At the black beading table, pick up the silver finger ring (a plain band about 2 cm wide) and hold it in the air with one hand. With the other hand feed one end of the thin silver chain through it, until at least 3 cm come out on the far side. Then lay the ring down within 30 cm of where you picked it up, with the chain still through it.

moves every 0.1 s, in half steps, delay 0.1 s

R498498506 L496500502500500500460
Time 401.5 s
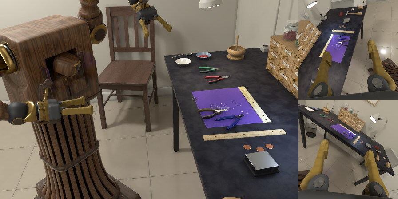C530 R440622460590516541543481412100e329574412 L504593552544552427414501449100e436515555

L505502504502502501460e532514475
L514510502503506503460e556524464
L537526500506514505460e588532463
L561544497509520508460e616542477
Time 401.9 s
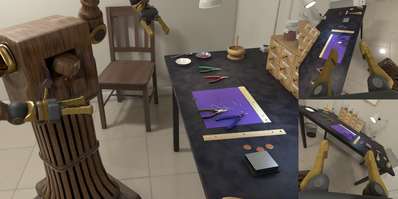C530 R440622460590516541543482412100e329574412 L505594551542553426413501451051e438516554

L582560494512528511467e638552491
L596572493514534512500e647564498
L606578491515538513500e648572513
L611582491515538513500
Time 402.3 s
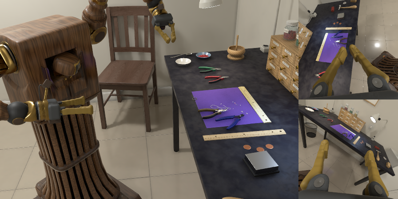C530 R440622460590516541543482412100e329574412 L518604550526560425406498466008e456522553

L607578493515536513500
L600572495514534512500
L583560496512528511500
L562546496509522508500
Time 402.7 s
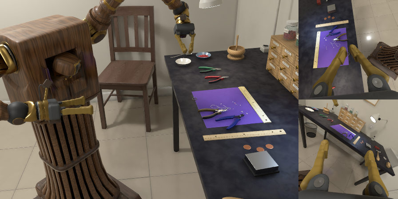C530 R440622460590516541543482412100e329574412 L536616549505567426401492486008e476534558

L538528499
L517512502504506501500
hold
L499500502
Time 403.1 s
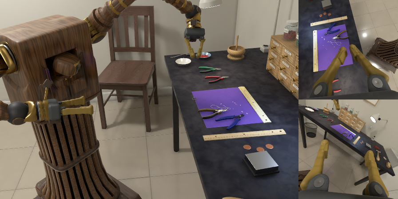C530 R440622460590516541543482412100e329574412 L543621548497570429401489493008e485542559

hold
hold
hold
L497498503
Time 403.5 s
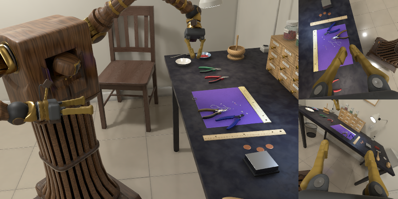C530 R440622460590516541543482412100e329574412 L543621548497570429401489493008e485542559

L496496505
hold
hold
hold
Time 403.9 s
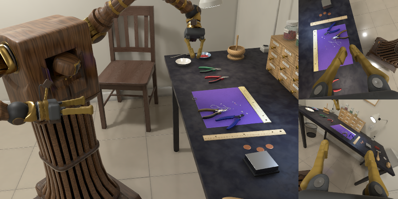C530 R440622460590516541543482412100e329574412 L543621548497570429401489493008e485542559

hold
R499502504 L496502502
R499512504e525510495 L496512502e513534488
R499526504e525524495 L497526503e513550488
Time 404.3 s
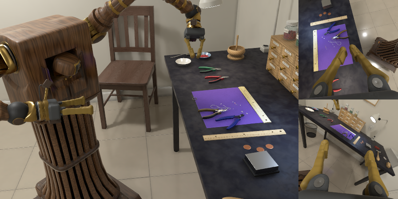C530 R440623460590516541543482412100e329574412 L542621548497570429401490493008e485542559

R499542504e524540497 L497542503e513566488
R497556503e525552495 L497556503e514574491
R496566505e529558494 L497566503e517580493
R496564505e528558495 L497564503e517578493
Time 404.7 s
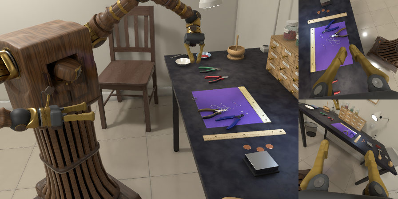C530 R440630460590516541543482412100e330580412 L542629548497570429401489493008e485548559

R498560506e527556494 L497558503e514576493
R499554504e525554495 L496554502e512574492
R499554504e524554497 L496554502e512574492
R499554504e522554496 L497554500e511574491
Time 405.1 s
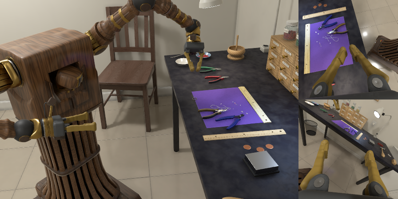C530 R440640460590516541543482412100e331589411 L542639548497570429401489493008e486557559

R499554504e521554497 L499552502e511574491
R496556505e521556497 L499554502e512574492
R497552503e521554497 L497552503e512572492
R497548503e521550497 L497550503e511570494
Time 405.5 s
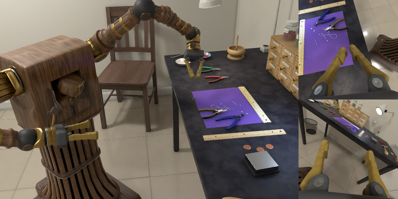C530 R440649460590516541543482412100e331598411 L542648548497570429401489493008e486567559

R499550504e521550497 L497550503e511570494
R499552504e521552497 L497550503e509572492
R498548506e518552497 L499546502e508572491
R499534504e514544499 L499534502e506562490
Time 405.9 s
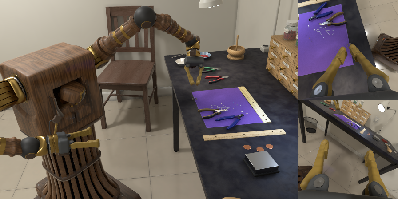C530 R440658460590516541543482412100e331607411 L542656548497570429401489493008e486575559

R497518503 L497518500
R497506503
hold
L497502503
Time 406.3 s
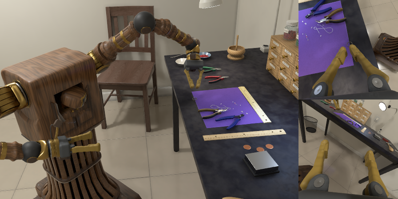C530 R440661460590516541543482412100e330613412 L542659548497570429401489493008e485581559

hold
hold
hold
L498502496500500497500
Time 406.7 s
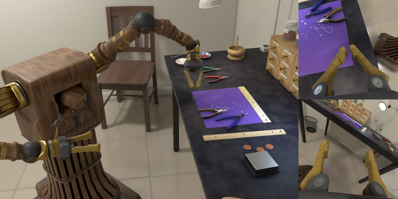C530 R440661460590516541543482412100e330613412 L542660548497570429401489493008e485581559

L501508487500500494500
L501514474499500492500
L503520463499500489500
L504524459501500487500
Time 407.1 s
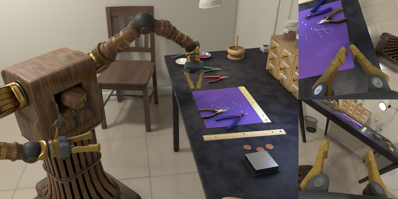C530 R440661460590516541543482412100e330613412 L543661546499570429401492493008e485581558

L503524460501500487500
L502522470501500490500
L500520482501500493500
L498518490
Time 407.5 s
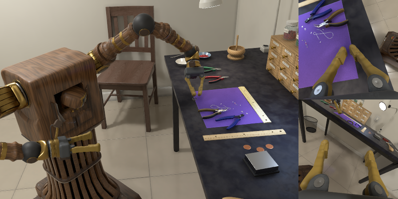C530 R440661460590516541543482412100e330613412 L544665539504570429400499493008e484582554

L498516496
L497512500
L499508502
L497504503
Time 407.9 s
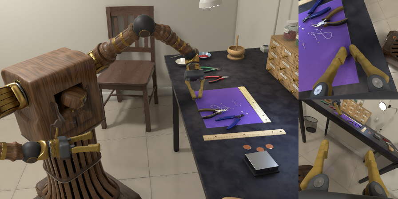C530 R440661460590516541543482412100e330613412 L544668538505570429400500493008e485583553

hold
hold
hold
L497502503500500500504
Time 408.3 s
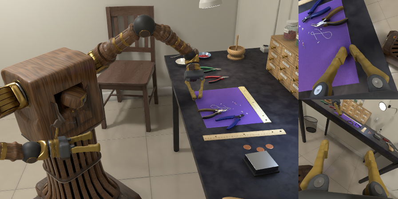C530 R440661460590516541543482412100e330613412 L544668538505570429400500493008e485583553

L495502503500500500508
L495502503
L492504503502500501504
L490504502e507520482
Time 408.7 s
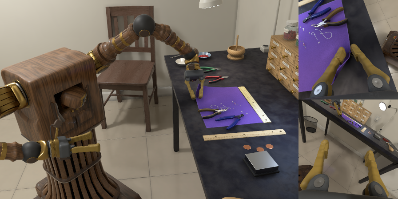C530 R440661460590516541543482412100e330613412 L544668538505570429400500493017e485583554

L489504504502500501506
L490504502
L490504502
L490504502
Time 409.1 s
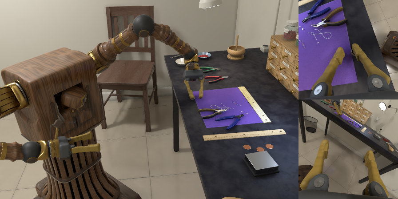C530 R440661460590516541543482412100e330613412 L543667539505570429400500493023e484583553

L490504502
hold
L493504502
hold
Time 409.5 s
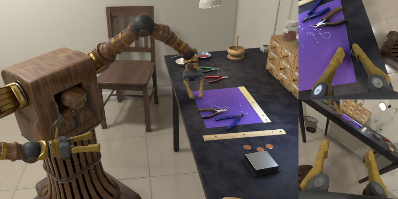C530 R440661460590516541543482412100e330613412 L542667539505570429400500493023e484582553

hold
L497500503502500489500
L499496502503500476489
L500496503502500470500
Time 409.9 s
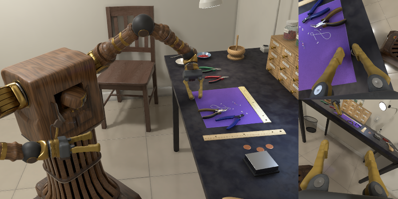C530 R440661460590516541543482412100e330613412 L542667539507570429400503493024e484582553

L499496502504500471500
L499496502501500480500
hold
L499502502
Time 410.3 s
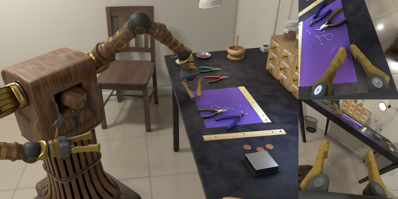C530 R440661460590516541543482412100e330613412 L542667539517569430402517493012e481579552

hold
hold
hold
hold
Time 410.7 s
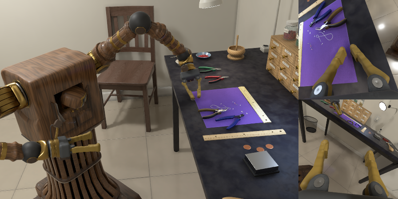C530 R440661460590516541543482412100e330613412 L543667538518569430402518493012e481579552

L494498500
L492498501
L486498495
L481498489e500514473
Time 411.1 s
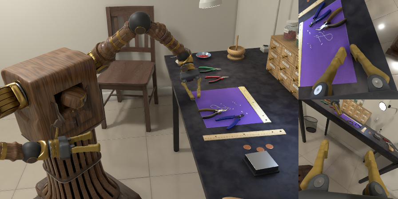C530 R440661460590516541543482412100e330613412 L542667538518569430402518493012e480579552

L477500475
L476500461
L477500451
L476500442
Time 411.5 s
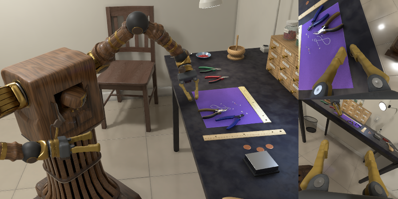C530 R440661460590516541543482412100e330613412 L539667534518569430402518493012e478578549

L476500439
R500498506500500500460 L475502438e481516452
R511498512501502498460 L475502438
R524496521503504497460 L475502438
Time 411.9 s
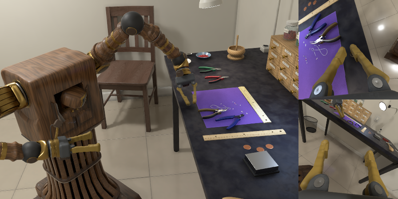C530 R440661460590516541543482412094e330613412 L535667524518569430402518493012e473577544

R548494536504506495460 L476502439
R570494553507508492466 L479502442
R592492567509510492500 L482502450
R606492576511512491500 L485504460e492522467
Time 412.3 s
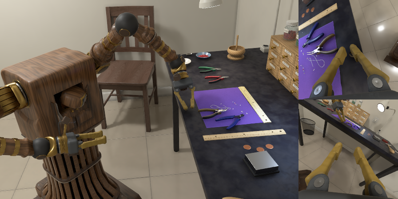C530 R448660465591512538540483410033e342609411 L532667515518569430402518493012e468576538

R615490582512512489500 L488504471
R618490584512514489500 L490504481
R618488587513514488500 L497492492
R617486588513514488500 L498484499500500500488
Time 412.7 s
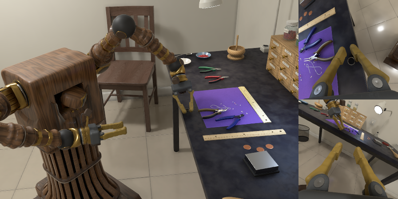C530 R467659477594506533533487407033e372608416 L530668510517569430402518493012e465577535

R616486586513514488500 L509472505500502500500
R616486586513514488500e621550571 L519460511500504503500
R616486586512512489500 L540450519499506504500
R618486584512512489500 L560444526499508507500
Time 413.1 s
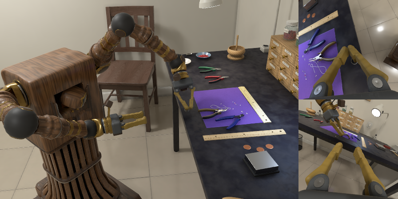C530 R486658491597497526526491404033e395612427 L532663510516570430402517494000e464575535

R616488583512512489500 L579450534499510510500e575536533
R614488579512512489500 L594462542501512511500e593556539
R610496569512512492500 L604482545501514514500e611580546
R605502560509510492500 L608498549501514514500e620600557
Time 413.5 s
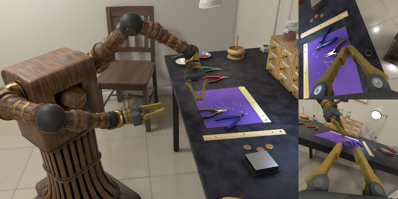C530 R506656504598490519519496402033e411620442 L545656515508570429401511500000e472577542

R595512546507506495500e543582569 L607510548501514514500e622620564
R587520531504504495500e528596553 L600516547499514513500
R578526517e517600544 L582522540501512511500
R567528511e511592542 L562524533499508507500
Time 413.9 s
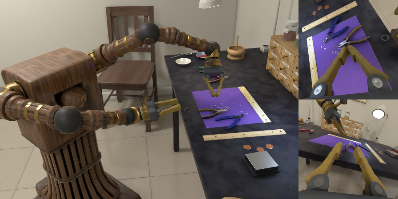C530 R521658511598487515515500401033e419630454 L563657522496571429400503509000e490591552

R551522505e507574535 L536522523499504504500
R534518503e502556525 L515518513
R518508500e500536516
L496506502
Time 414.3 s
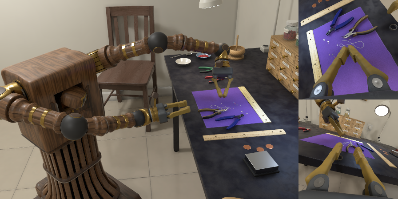C530 R530662513598487515515500401033e421641460 L570661526491571430401499512000e498604560

hold
hold
hold
hold
hold
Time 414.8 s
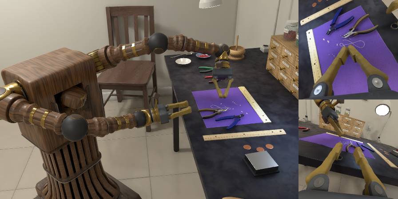C530 R531663513598487515515500401033e421643461 L570662526492570429401500511000e499605560

hold
R496494502 L493498499
R493494502
hold
L493498502
hold
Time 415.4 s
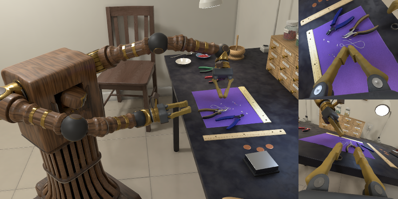C530 R531662513598487515515500401033e421643460 L570662526492570429401500511000e499605560

hold
R503498508499496504479 L493498502
R510500516498492511500
R518504529496488523500
R522506538493484529500
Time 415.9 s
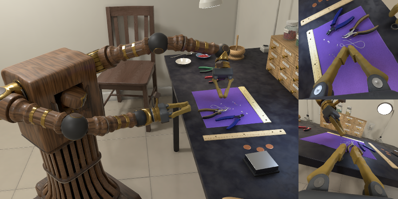C530 R532663514598490517517500402012e421642461 L570661526492570429401500511000e499605560

R519510536493486529500
R513514527496488523500
R505516515497494516500
R498512509
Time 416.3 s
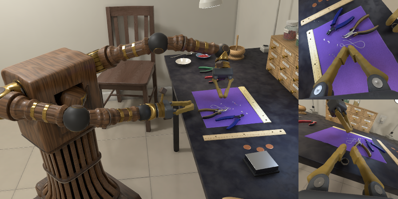C530 R535665519597505525525500403012e423636465 L570661526492570429401500511000e499605560

R495506503498498506500
R489502501
R484498497
R478498494500500500500
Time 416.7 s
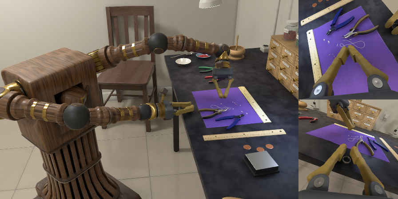C530 R535667519596509526526500403012e423634465 L570661526492570429401500511000e499605560

R478496492
R478496492
R481496494
R486498495500500500518
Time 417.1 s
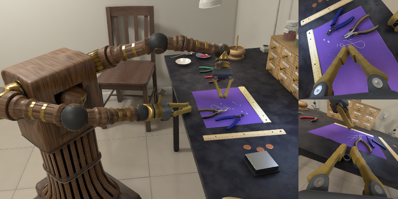C530 R532667518596509525526500403012e422633462 L570661526492570429401500511000e499605560

hold
hold
hold
R496496502501500498500
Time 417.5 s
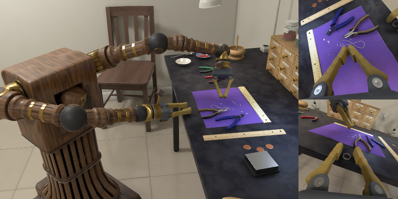C530 R531667517596509525526500403030e422632461 L570661526492570429401500511000e499605560

R499494502501504493500
R502494501503506487500
R507494501504510477500e503570521
R510494504507514471500e499594528
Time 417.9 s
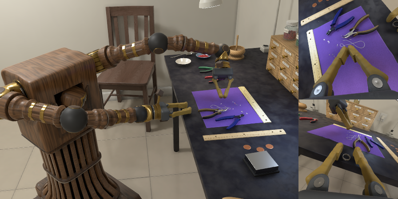C530 R531667517597505523524500403030e422634461 L570661526492570429401500511000e499605560

R509494502506514468500e497596534
R504496501505512473500e495584533
R501496498
R499496502502504491500
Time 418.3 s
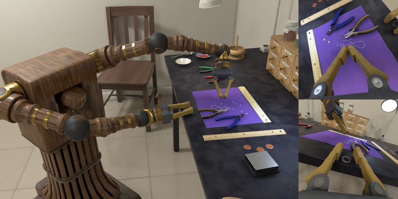C530 R533666517598489517517500401030e422646465 L570661526492570429401500511000e499605560

hold
hold
hold
hold
Re493528505
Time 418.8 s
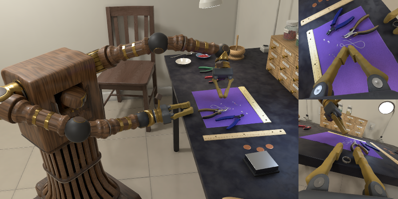C530 R534666517598487515515500401030e422649466 L570661526492570429401500511000e499605560

Re489544504
R494498500e485558505
R494498500500500500492e482560508
R496498502e487548512
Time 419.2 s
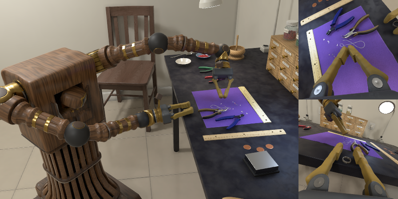C530 R534666517598487515515500401030e420654466 L570662526492570429401500511000e499605560

R499498502e490536515
R502498501e497522516
R500498503500500500500e500514516
R500498503
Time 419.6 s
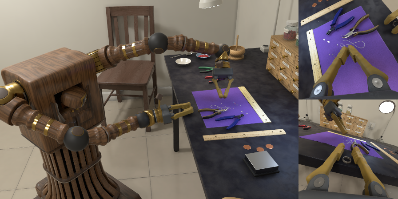C530 R534666517598487515515500401022e418660467 L570662526492570429401500511000e499605560

hold
hold
R496496502500500500490
hold
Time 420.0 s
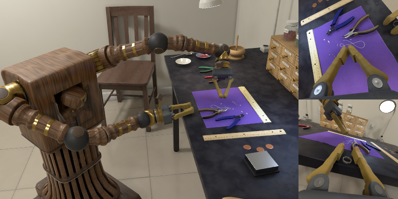C530 R535667517598487515515500401022e418661468 L570661526492570429401500511000e499605560

hold
hold
R494496500498500499496
hold
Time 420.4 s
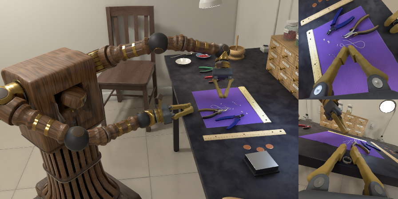C530 R535667517598488515515500401009e418661468 L570661526492570429401500511000e499605560

hold
R496496502500500500500
R496496502500500500497
hold
hold
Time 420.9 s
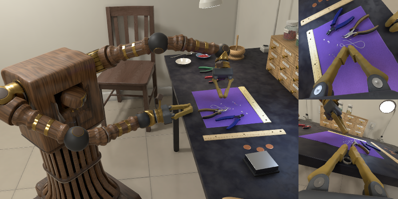C530 R535667517598488515515500401005e418661468 L570661526492570429401500511000e499605560

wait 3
R496494502
R496490502
R496480502
R497468500
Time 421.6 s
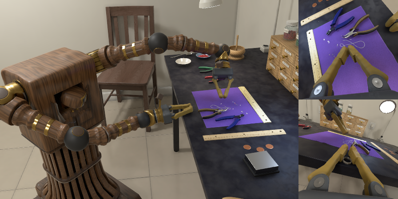C530 R535666517598488515515500401004e418660468 L570661526492570429401500511000e499605560

R498454496
R501438493
R505428488
R508422485
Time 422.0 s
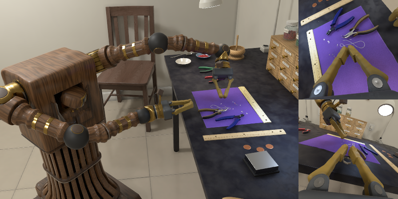C530 R535660516598488515515500401004e419657466 L570661526492570429401500511000e499605560

R509426487
R506440490
R502458494
R500476497
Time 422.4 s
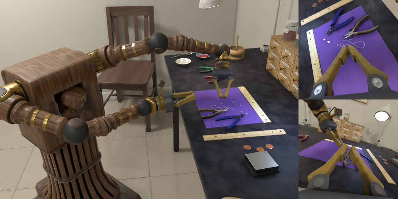C530 R537649514598488515515500401004e421649463 L570661526492570429401500511000e499605560

hold
hold
hold
L493502496
R496496502 L492504488500502500500
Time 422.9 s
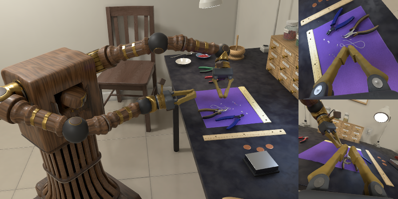C530 R537647514598488515515500401004e421647463 L570661526492570429401500511000e499605560

L491510476
L489514467
L488518463501502498500
L488518463
